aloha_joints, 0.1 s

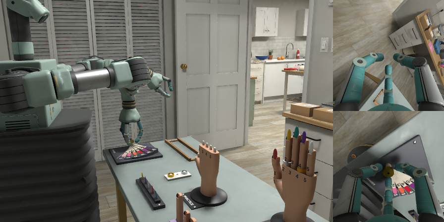R joints 97 -16 -107 84 -106 85 -54, 377 182 806, 0 -1 -100, 61 -79 0, 34, tips 0 -25 147, 22 13 147, -22 12 147. L joints 99 67 -97 108 -157 84 37, 610 447 972, 71 28 -65, 66 7 75, 26, tips 0 21 146, 18 -11 147, -18 -11 147. Torso joints 272. Base. Camera 295 -1040 1201, 20 96 -21, 98 -21 -3
[1.735, 1.161, -1.686, 1.892, -2.732, 1.459, 0.646, 0.18, 0.000, 0.021, 0.146, 0.018, -0.011, 0.147, -0.018, -0.011, 0.147, 1.687, -0.285, -1.876, 1.467, -1.849, 1.487, -0.946, 0.24, 0.000, -0.025, 0.147, 0.022, 0.013, 0.147, -0.022, 0.012, 0.147, 0.272, 0.000, 0.000, 0.000]

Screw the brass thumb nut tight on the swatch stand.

[1.728, 1.161, -1.687, 1.893, -2.737, 1.454, 0.653, 0.18, 0.000, 0.021, 0.146, 0.018, -0.011, 0.147, -0.017, -0.011, 0.147, 1.693, -0.285, -1.891, 1.470, -1.832, 1.458, -1.538, 0.24, 0.000, -0.025, 0.147, 0.022, 0.013, 0.147, -0.022, 0.012, 0.147, 0.275, 0.000, 0.000, 0.000]
